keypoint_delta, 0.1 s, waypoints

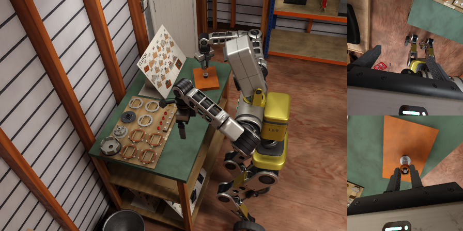R 61 1408 1641, 1 100 -1, 88 0 48, 23. L -51 1060 881, 0 100 0, 27 0 96, 110. Base. Camera 1527, -7 75 66, 100 10 0

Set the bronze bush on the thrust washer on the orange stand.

R500506499520499513480499491 L500500500 B500500500
